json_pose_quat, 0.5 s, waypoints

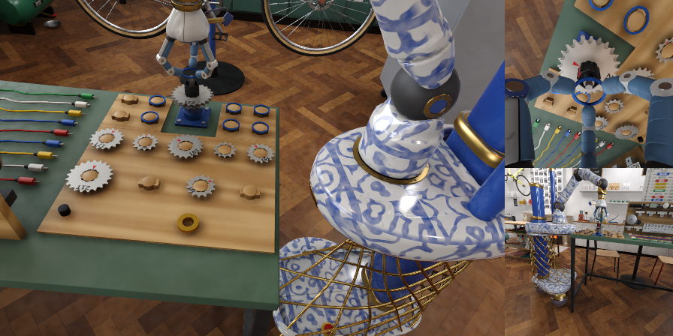R 478 -231 988, 1 1 -100, 19 98 1, 36, tips 0 -26 132, 23 13 132, -23 13 132. Base. Camera 460 484 1401, -15 -69 -71, -99 13 8
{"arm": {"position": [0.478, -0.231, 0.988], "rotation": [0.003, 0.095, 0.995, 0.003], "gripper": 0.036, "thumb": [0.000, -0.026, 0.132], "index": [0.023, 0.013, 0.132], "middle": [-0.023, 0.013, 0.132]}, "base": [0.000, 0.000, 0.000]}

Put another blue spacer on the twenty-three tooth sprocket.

{"arm": {"position": [0.479, -0.231, 0.971], "rotation": [-0.051, 0.095, 0.994, -0.022], "gripper": 0.021, "thumb": [0.000, -0.021, 0.130], "index": [0.015, 0.009, 0.128], "middle": [-0.016, 0.009, 0.128]}}
